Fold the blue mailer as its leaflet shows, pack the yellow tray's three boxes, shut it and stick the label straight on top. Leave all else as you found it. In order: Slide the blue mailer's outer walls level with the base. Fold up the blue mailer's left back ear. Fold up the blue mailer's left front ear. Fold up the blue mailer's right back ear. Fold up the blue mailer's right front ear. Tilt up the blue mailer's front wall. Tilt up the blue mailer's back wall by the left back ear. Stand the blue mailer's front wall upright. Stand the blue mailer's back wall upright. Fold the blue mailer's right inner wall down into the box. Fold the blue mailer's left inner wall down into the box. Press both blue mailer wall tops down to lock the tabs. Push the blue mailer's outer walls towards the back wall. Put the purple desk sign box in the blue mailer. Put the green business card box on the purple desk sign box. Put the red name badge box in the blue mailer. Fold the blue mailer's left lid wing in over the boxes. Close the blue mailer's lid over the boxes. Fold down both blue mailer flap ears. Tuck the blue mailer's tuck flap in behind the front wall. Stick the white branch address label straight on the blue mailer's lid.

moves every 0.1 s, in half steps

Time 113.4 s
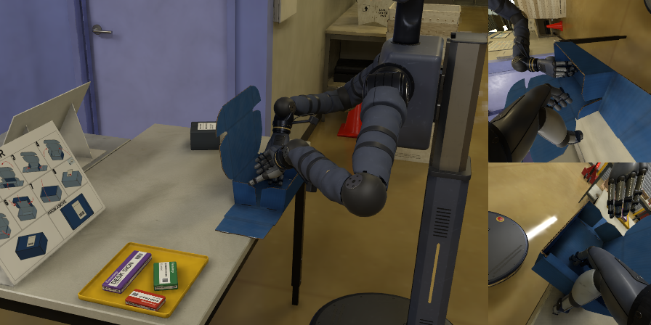C523 R533702691502599512475512404091t515492624i521600626m505596625r487602622l472601604e592658762 L512680632427563525463495407068t515495625i522411626m504411625r488414622l472411609e566637526

Ri500504498m497517500 L502510438504494463500t500524494i500474493m500478496r500477497l500477487
Ri500501500m497519500 L500510442504494463500t500522492i500477489m500476490r500473490l499476484
Ri500498501m497520499 L497508450502494469500t501525485i500476484m500474483r500472483l497474478
Rm497521499 L497506461503494476500t499520486
L497508466501494479500m500490492
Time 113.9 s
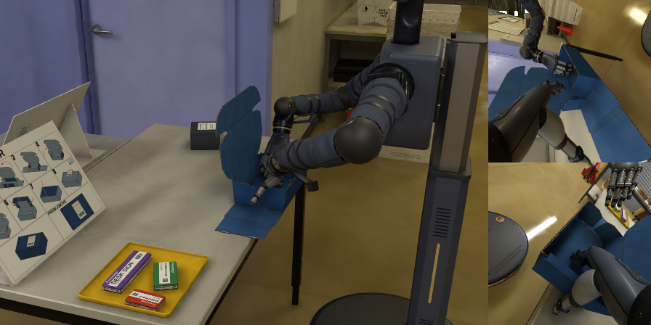C523 R533702691502599511475511404093t515492624i521603625m505597625r487602622l472601604e593658762 L514682619445580524468506406096t516529614i521378614m504376613r488376610l471382591e559606522

Rm496522498 L497510461502494478500i500495495m500496497l499497496
Rt501500500 L499510455502494473500t500501498l499498497
Rm497520497 L498508452503494472500
Rt500499500 L500508449505494468500
L500510442505492464500
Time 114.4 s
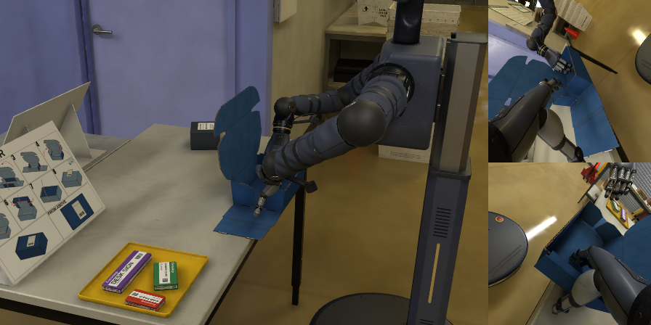C523 R533702691501599511475511404096t516492624i521602625m503604625r487602622l472601604e593658762 L515685606467591523477516404096t515536606i521370607m504369608r488369605l470377586e561598522

L500512437504492463500
Rm498514499 L500512437504492463500
Rm499513499 L501514440504492463500
Rm499511500 L504518442504494463500
Rm499510500 L522540455498506476500
